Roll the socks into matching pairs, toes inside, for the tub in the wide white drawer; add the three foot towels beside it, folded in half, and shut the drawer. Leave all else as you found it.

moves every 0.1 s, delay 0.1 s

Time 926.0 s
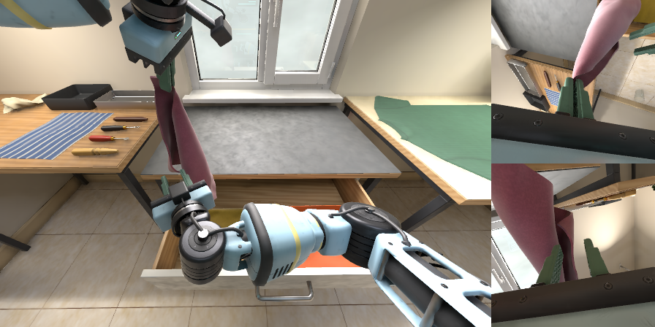C543 R453572321447510584415500447034e557577287 L458524340468585542473534410003e411497281 E500543

R496505513
R494505515
R492504515
R492503513e494495502
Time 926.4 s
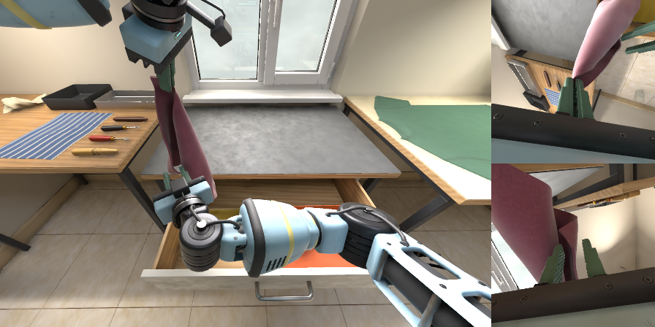C543 R450574326448510585415500447029e556577286 L458524340468585542473534410003e411497281 E500543

R494502510500500500493
R497501507
R498501505500500500493
R499500503
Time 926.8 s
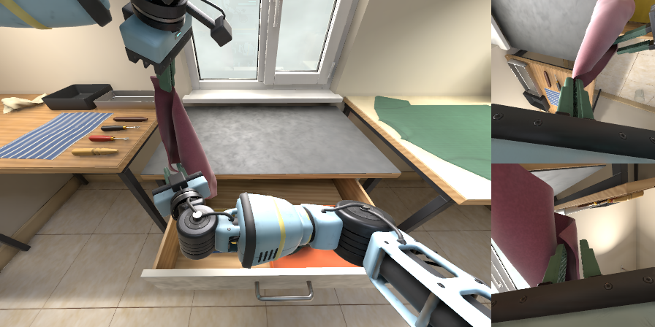C543 R448575330448510585415500447015e554576287 L458524340468585542473534410003e411497281 E500543

R500500501500500500494
R501500500
R501500499500500500497
hold
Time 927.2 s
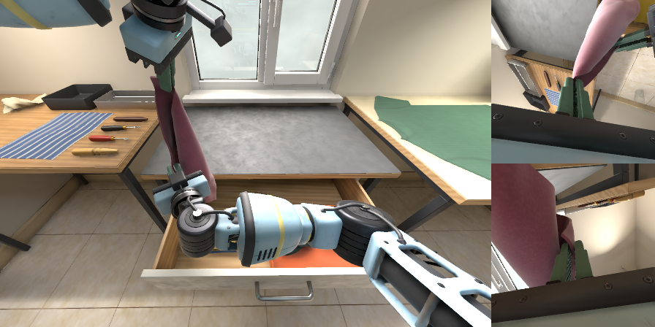C543 R448575331448510585415500447003e554576287 L458524340468585542473534410003e411497281 E500543

R500500500500500500497
hold
hold
hold
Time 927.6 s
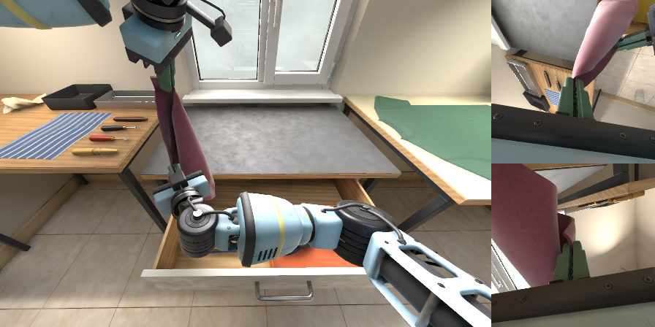C543 R448575331448510585415500447003e554576287 L458524340468585542473534410003e411497281 E500543

hold
hold
hold
hold
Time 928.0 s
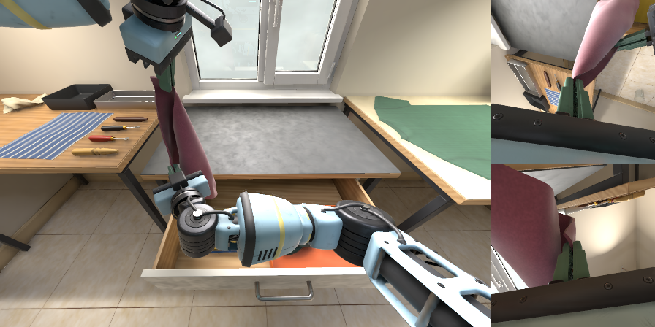C543 R448575331448510585415500447003e554576287 L458524340468585542473534410003e411497281 E500543

hold
hold
hold
hold
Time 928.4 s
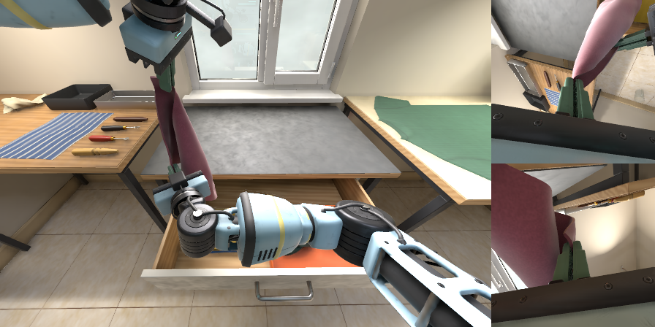C543 R448575331448510585415500447003e554576287 L458524340468585542473534410003e411497281 E500543

hold
hold
hold
hold
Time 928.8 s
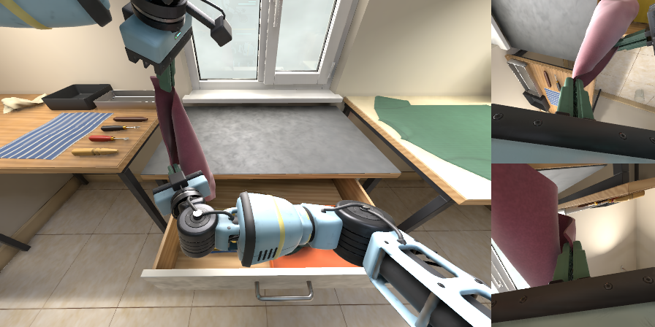C543 R448575331448510585415500447003e554576287 L458524340468585542473534410003e411497281 E500543

hold
hold
hold
hold
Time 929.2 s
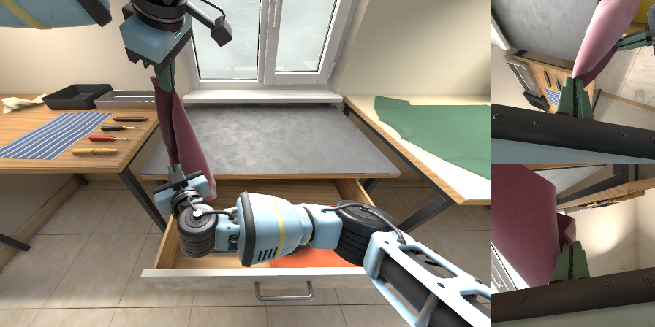C543 R448575331448510585415500447003e554576287 L458524340468585542473534410003e411497281 E500543

hold
hold
hold
hold
